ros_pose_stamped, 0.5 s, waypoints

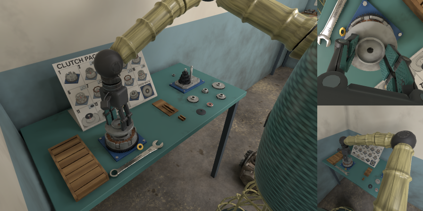R 640 197 113, -1 0 -100, 98 19 0, 55. Base. Camera 179 522 597, 51 -62 -60, -78 -63 -1
pose: {position: {x: 0.6397, y: 0.1973, z: 0.1131}, orientation: {x: -0.637, y: -0.771, z: 0.000, w: 0.004}}
gripper: {position: 0.0553}
base: {forward: 0.0000, left: 0.0000, turn_left: 0.000}

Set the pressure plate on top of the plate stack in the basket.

pose: {position: {x: 0.6393, y: 0.1971, z: 0.0916}, orientation: {x: -0.637, y: -0.771, z: -0.003, w: 0.007}}
gripper: {position: 0.0456}
base: {forward: 0.0002, left: 0.0000, turn_left: 0.000}
